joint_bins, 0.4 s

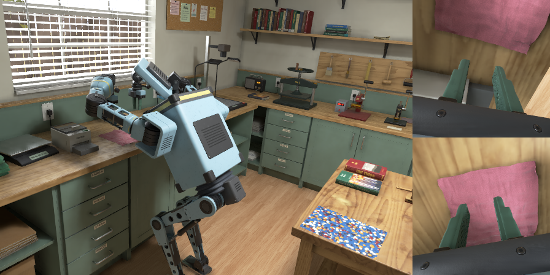R joints 145 25 -93 78 -73 99 -36, 581 -140 175, 0 0 -100, -100 0 0, 34. L joints 141 18 -85 73 102 -104 -33, 582 91 175, 0 1 -100, -100 1 0, 33. Torso joints 280. Base. Camera -915 1332 735, 51 -79 -34, -83 -56 7

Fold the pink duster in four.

119 116 125 98 119 124 110 78 120 114 125 95 117 132 106 76 128 128 128 128
